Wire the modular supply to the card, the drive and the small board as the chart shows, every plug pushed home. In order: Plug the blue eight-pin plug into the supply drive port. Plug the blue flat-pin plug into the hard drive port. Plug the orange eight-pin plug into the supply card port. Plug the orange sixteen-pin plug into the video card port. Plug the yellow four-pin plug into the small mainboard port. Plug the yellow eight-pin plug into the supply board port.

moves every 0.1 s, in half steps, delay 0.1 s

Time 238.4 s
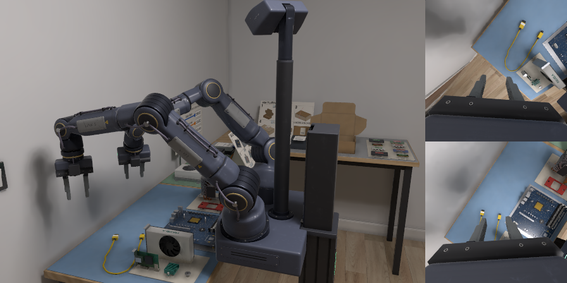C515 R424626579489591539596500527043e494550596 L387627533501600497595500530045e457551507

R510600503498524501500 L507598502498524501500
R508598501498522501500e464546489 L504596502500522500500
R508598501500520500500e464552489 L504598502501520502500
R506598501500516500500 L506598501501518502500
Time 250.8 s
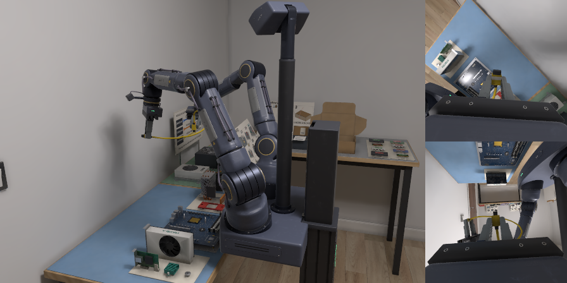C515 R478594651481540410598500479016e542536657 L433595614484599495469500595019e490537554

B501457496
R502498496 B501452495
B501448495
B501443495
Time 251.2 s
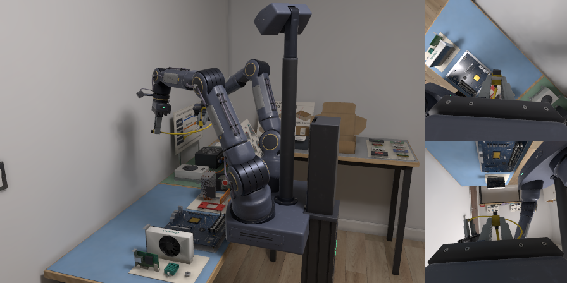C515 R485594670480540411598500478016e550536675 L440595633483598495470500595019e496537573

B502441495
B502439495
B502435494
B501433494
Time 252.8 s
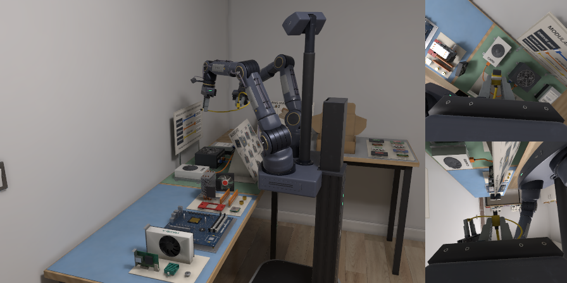C515 R537594786473540412596500471016e602536786 L489595753483598496477500597019e541537689

B502432494
B502435494
B502437495
B501441495
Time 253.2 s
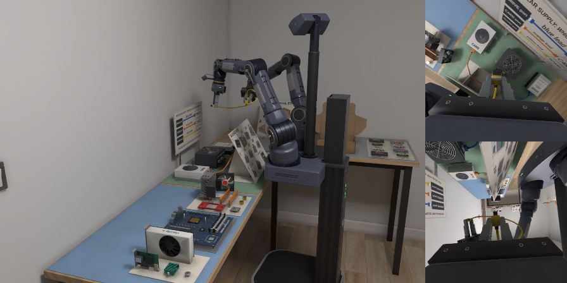C515 R552594815471540413595500469016e617536814 L503595782483598496479500598019e554537717

B501443495
B501447495
B501452496
B501454496
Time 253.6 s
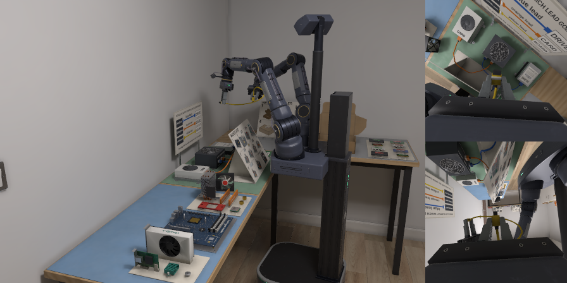C515 R564594838470540413595500467016e629536836 L515595807483598497481500598019e564537740

B502459496
B502464497
B501467497
B500473498
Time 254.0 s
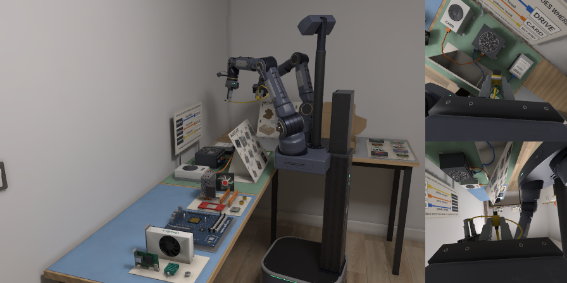C515 R573594855469540414594500466016e638536852 L524595824483598497482500598019e573537757

B500478498
B501482498
B501487499
B500492500
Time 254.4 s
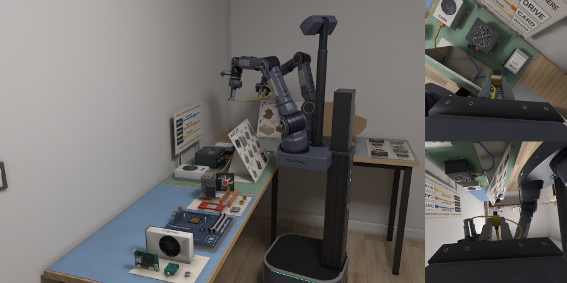C515 R579594865468540414594500466016e644536861 L529595834483598497482500598019e577537767

hold
hold
hold
hold
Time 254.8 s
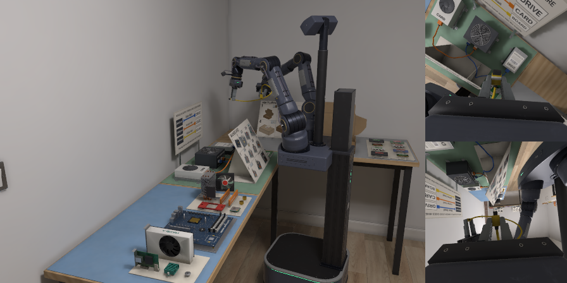C515 R580594866468540414594500466016e644536863 L530595836483598497482500598019e578537769

hold
hold
hold
R502500496 L499502498
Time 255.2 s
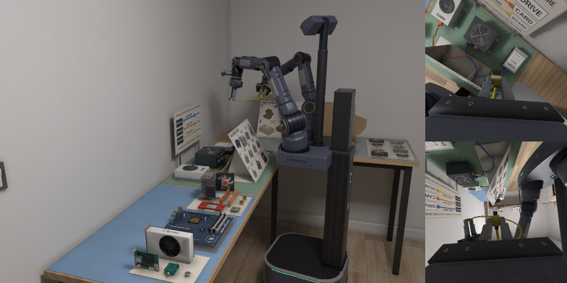C515 R580594867468540414594500466016e644536863 L530595836483598497482500598019e578537769

R503512498 L488514504502500496500
R504526499499500498500 L476532511501500492500
R506546501497500492500 L461554519502500486500
R507560500495500484500 L453572525503500483500
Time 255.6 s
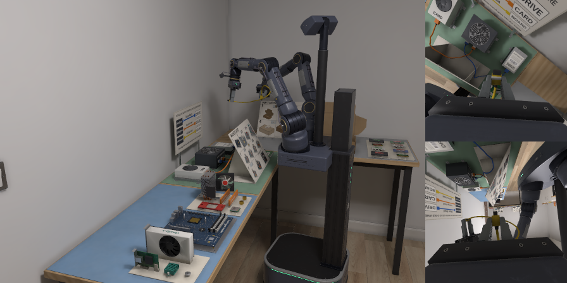C515 R580597867469540414594500466016e643537864 L527599837486599497482500598019e575540771

R510572500492500476500 L453586525504500482500
R510574500491500472500 L464590522505500484500
R510580500491500467500 L478594514505500484500
R507582500489500466500 L494598509504500485500
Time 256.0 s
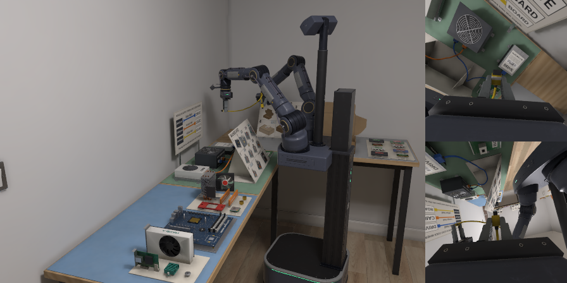C515 R582612868475539411592482466016e636542870 L518617843499600499482500598019e564552780

R507584500491500467500 L511600502503500488500
R507582500491502472500 L526598495503500490500
R506582498492502476500 L537596490502500493500
R503580498493500480500 L542592486502500496500
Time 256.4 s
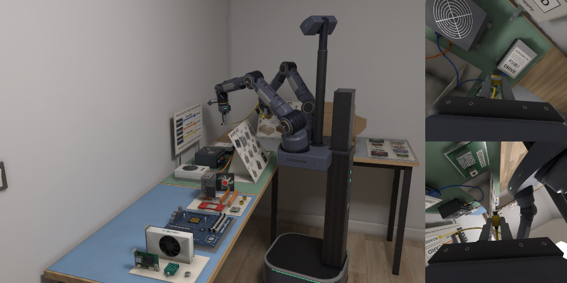C515 R583631868484537408585458469016e624552877 L519639845509600502482500598019e558558782

R502578496495500486500 L545592484502500496500
R499578496498500491500 L543594481501502494500
R496578485 L533592471499506496500
R490576470 L522588459500514497500
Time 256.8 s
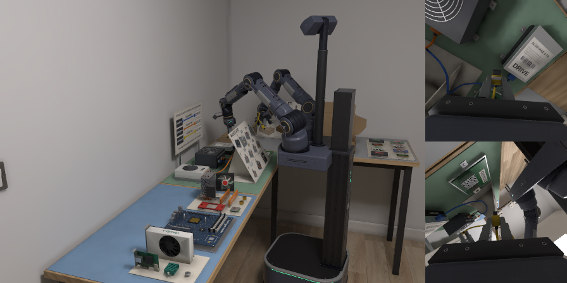C515 R584649868488534407580447471016e616565883 L528660842513599502483500599019e557561784

R485570454 L506580444502522499500
R479564438 L491570427502530499500
R474552425e459528485 L481554410500538503500
R471536417502500503500 L479532404500542507500
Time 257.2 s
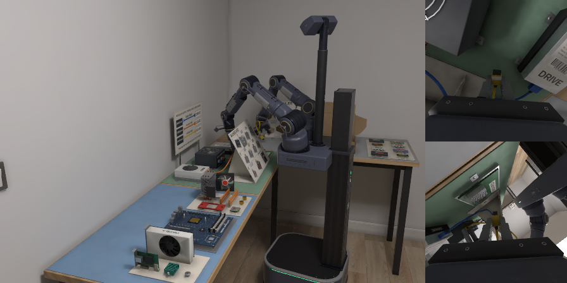C515 R580665859489534407579447471016e609574885 L530678830515599500499500600019e551565782

R476518423507500520500 L479508411503538510500
R482504439514500539500 L479490428502530513500
R486498458520500555500 L485486449501522512500
R493498473522502556500 L489490468500514507500
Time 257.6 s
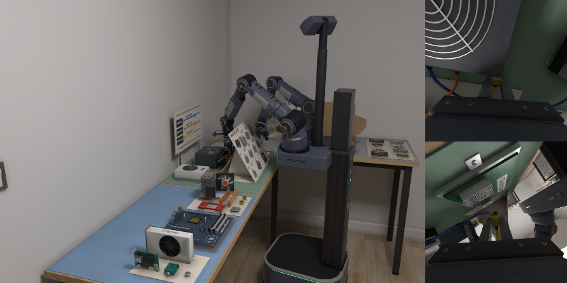C515 R575670843483537409586461468016e606574882 L525682812507600499526499596019e548561773

R495498484518502549500 L493494480501510504500
R497498490512500533500 L498496487
R501498494506498518500 L500496493500502500500
L499498496
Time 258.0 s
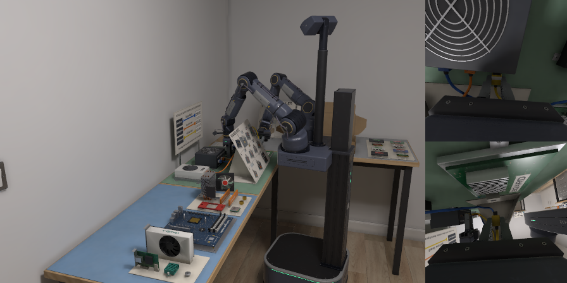C515 R573670839469541414594497465016e612570885 L523680807504600499534500594019e548559770

R502498499
hold
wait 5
R499498496 L500500497
hold
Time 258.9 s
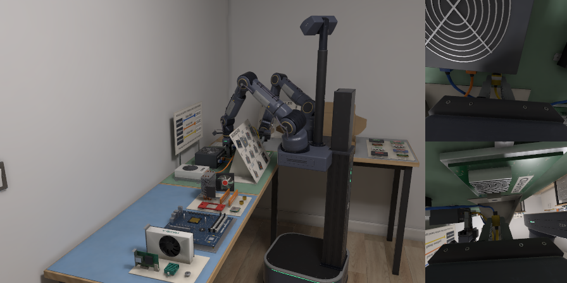C515 R573670839469541414594500466016e613570885 L523680807504600499534500594019e548559769

hold
L500498497
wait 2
R502510496501502502500 L493498500501502502500
R502522493 L485496504
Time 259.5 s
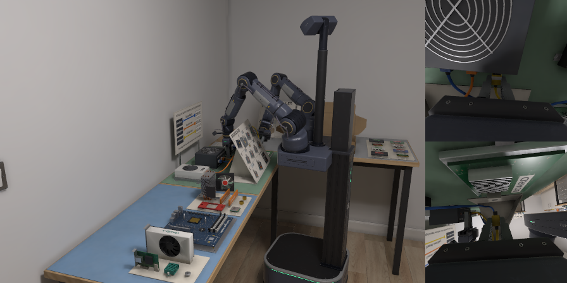C515 R573670839469541414594500466016e613570885 L523680807504600499534500594019e548559769

R502526493 L485498504
R500524497 L490498503
R500516500 L494498502
R500510500 L493498500
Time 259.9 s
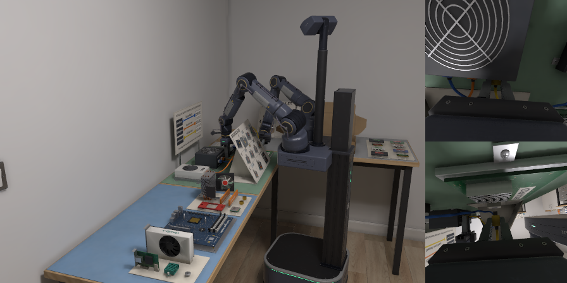C515 R573675838468541415594500465016e611575887 L520680808503600499535500594019e547560769

R502508499 L490498503500500503500
R500510497 L487496502501500504500
R502512499500500500500 L484496505
R502514499 L479496505502500506500
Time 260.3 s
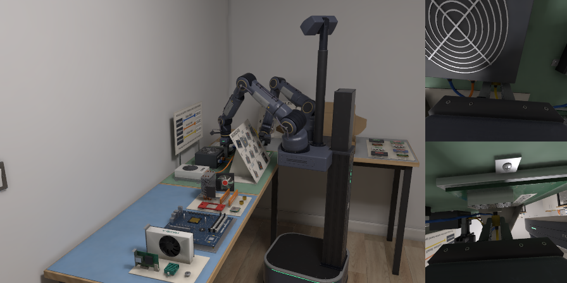C515 R573677838468540414594501465016e611577887 L519680808504600498535500594019e546561770

R502518499 L478496507503500508500
R502522499 L473496507504500509500
R502526499 L472496509
R502526499 L468494511504500509500
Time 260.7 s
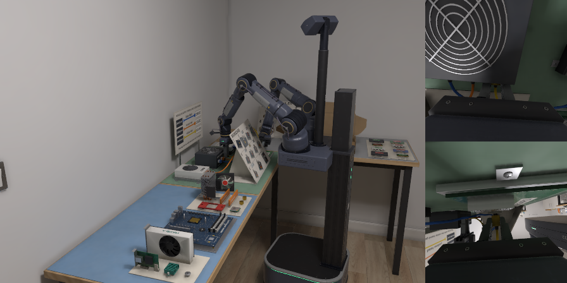C515 R573678838467538414594501465016e610580889 L519680809503600498535501594019e546561770

hold
hold
hold
R502510499 L491496502504500505500
R502498499 L503498498503500500500
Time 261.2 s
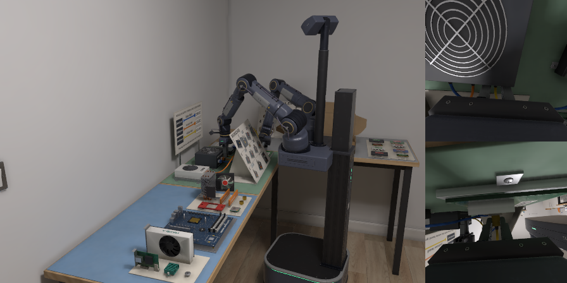C515 R573679838467538413594501465016e610581889 L518680809503600498535501594019e546562770

R502496499 L506498495
R502496499 L506498495500500500500
hold
hold
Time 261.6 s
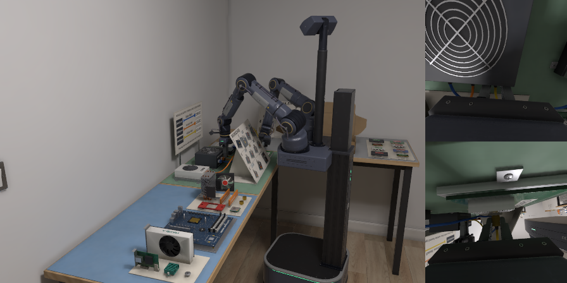C515 R573679838468540414594500465016e610579888 L518680809503600499535500594019e546561770

hold
R503498498 L503498498500500500500
hold
hold
L503498498
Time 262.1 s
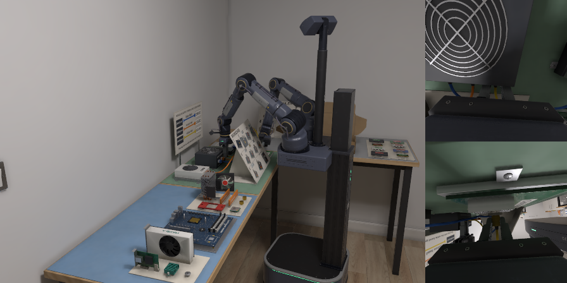C515 R573679838467541415594501465016e610579888 L518680809503600499535500594019e546561770

R503498498499500498513 L503498498500500500512
hold
hold
hold
hold
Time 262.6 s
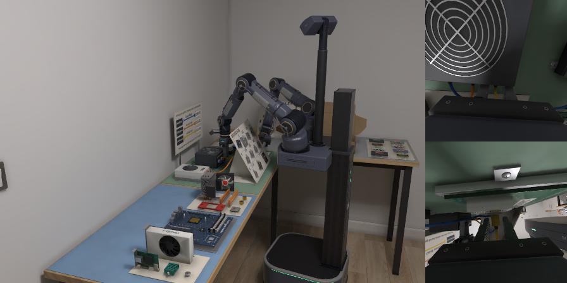C515 R573679838468540414594500465029e610578888 L518680809503600499535500594032e546561770

hold
R502496506 L503492498499500496500
R509490523501500502500 L512470493495500486500
R516480535 L516446491493500480500
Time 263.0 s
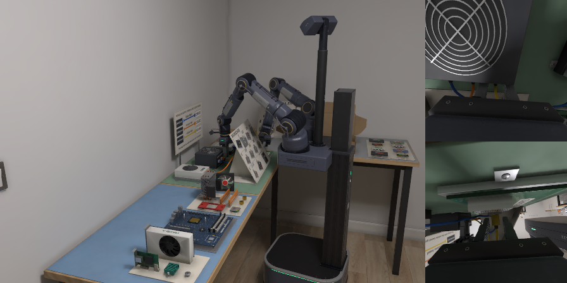C515 R574678839468541414594500465029e611578888 L518679809505600498535500594031e546560769

R515470534 L506422495494500482500
R510454527500500500504 L494412499496500491504
R511428524 L485412504500500503500
R511408524500498500527 L477420509504500512526
